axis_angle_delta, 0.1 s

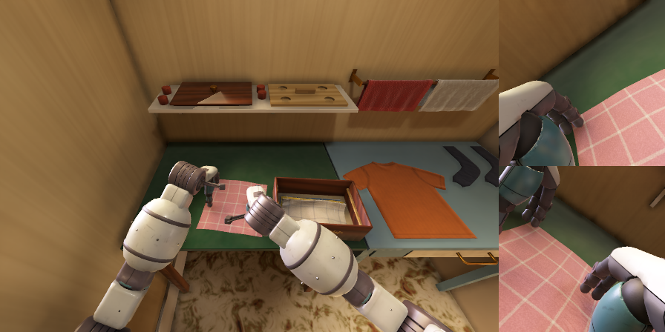R 586 -20 26, 11 -1 -99, 99 0 11, 98, tips 22 -1 154, 30 117 155, 6 117 155. L 674 154 33, 1 1 -100, -100 6 -1, 97, tips 21 1 154, 30 -117 155, 6 -117 155. Base. Head 0 46. Camera 187 0 683, 70 0 -72, 0 -100 0

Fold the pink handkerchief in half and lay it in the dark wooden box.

right position: -0.1 0.1 0.0; rotation: -0.10 -0.99 -0.01 0.2; gripper: 10.1; thumb: 0.1 -0.2 0.0; index: 0.0 0.0 0.0; middle: 0.0 -0.1 0.0
left position: 0.0 -0.1 0.0; gripper: 9.7; thumb: 0.0 0.0 0.0; index: 0.0 0.0 0.0; middle: 0.0 0.0 0.0
base: 0.0 0.0 0.0
